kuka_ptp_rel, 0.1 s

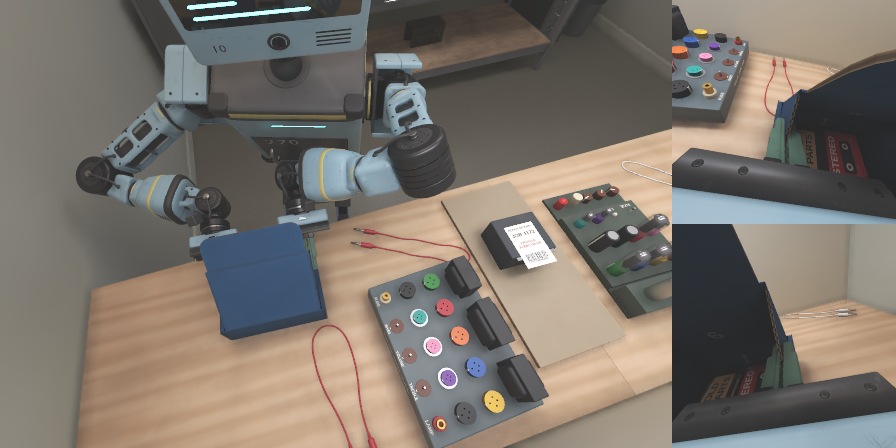R joints 86 54 -86 138 -20 -68 88, 516 -147 114, 96 26 -13, 27 -96 0, 2. L joints 140 7 -116 130 51 -104 137, 466 63 129, 85 22 -48, 24 -97 -2, 2. Torso joints 399. Base. Camera 744 155 795, -50 -6 -86, -6 100 -3

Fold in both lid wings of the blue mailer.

R: GRIP(0.0)
L: GRIP(16.0)
